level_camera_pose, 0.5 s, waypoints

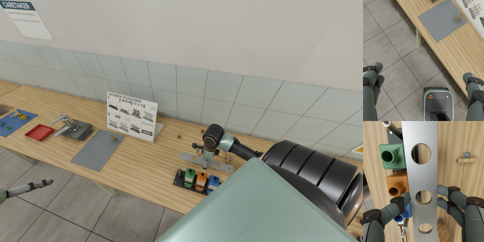R 129 673 330, 0 100 1, 30 0 96, 38, tips 0 -28 145, 12 28 146, -12 28 147. L -505 470 112, -20 91 37, 82 -5 56, 126, tips 0 75 145, 12 -74 147, -12 -74 147. Base. Head -35 47. Camera 1677, 0 73 68, 100 0 0
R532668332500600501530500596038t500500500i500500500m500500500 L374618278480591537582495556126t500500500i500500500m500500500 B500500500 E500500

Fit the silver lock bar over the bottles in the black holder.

R527670318500600500530500596023t500522492i500482495m500482495
